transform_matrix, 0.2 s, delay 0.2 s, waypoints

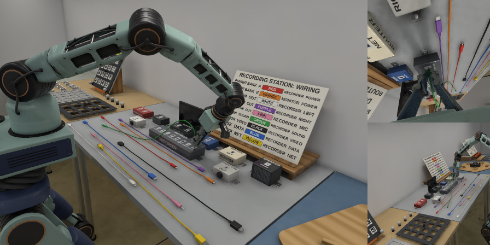R 560 -140 76, 1 57 -82, -100 0 -1, 10. Base. Camera -103 -822 533, 61 70 -37, 76 -64 3
matrix: 0.010 -1.000 0.007 0.560 -0.820 -0.004 0.573 -0.140 -0.573 -0.011 -0.820 0.076; gripper: 0.010
base: 0.000 0.000 0.000

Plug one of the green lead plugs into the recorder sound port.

matrix: 0.007 -1.000 0.003 0.560 -0.818 -0.004 0.576 -0.140 -0.576 -0.006 -0.818 0.063; gripper: 0.001
